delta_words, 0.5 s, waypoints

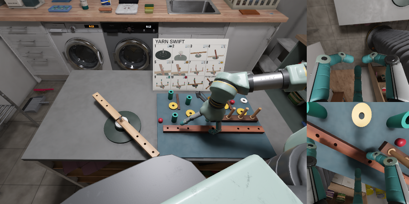R 233 567 342, 0 100 -1, 100 0 -1, 97, tips 0 -105 133, 28 16 147, -28 16 146. L -435 333 122, 0 100 0, 91 0 42, 22, tips 0 19 133, 17 -10 133, -16 -10 133. Base. Head -24 50. Camera 627, 0 77 64, 100 0 0

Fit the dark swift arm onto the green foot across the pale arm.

R down 32 away 1 close 1t500500500i500500499m500500500 L right 0 tipaway 0 open 1t500501500i500500500m500499500 B500500500
